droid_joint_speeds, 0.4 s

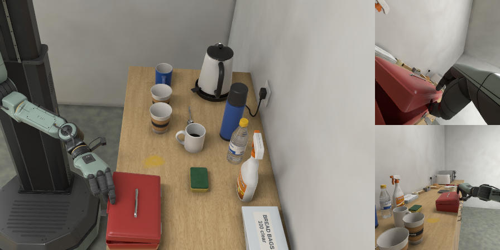R joints -57 -5 98 -67 -28 65, 469 440 100, 62 35 -71, 58 41 71, 24, tips 20 26 149, 20 84 150, 8 52 82, -14 49 73. Torso joints 790. Camera 1207 575 1186, -71 8 -70, 3 100 9

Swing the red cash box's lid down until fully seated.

[-0.01, -0.01, -0.24, -0.70, 0.03, 0.76, 0.77, -0.001, -0.007, 0.001, 0.000, 0.004, 0.000, 0.000, 0.000, 0.017, 0.000, -0.002, 0.018, 0.000]
